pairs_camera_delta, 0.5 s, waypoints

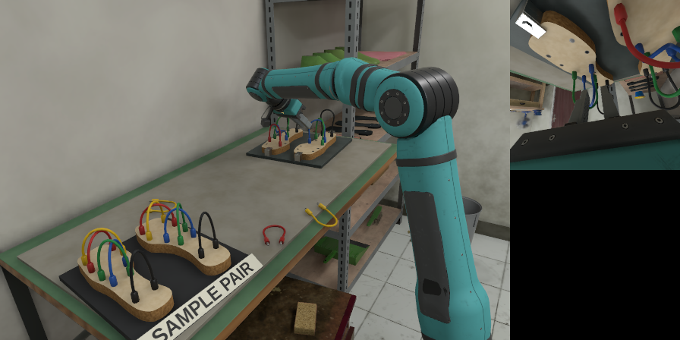R 171 -157 1294, 66 47 58, -57 -19 80, 22. Camera 490, -6 -92 -39

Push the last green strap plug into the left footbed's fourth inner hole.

position x=+42 y=+28 z=+37 rotation rx=-1.5 ry=-1.3 rz=+3.4
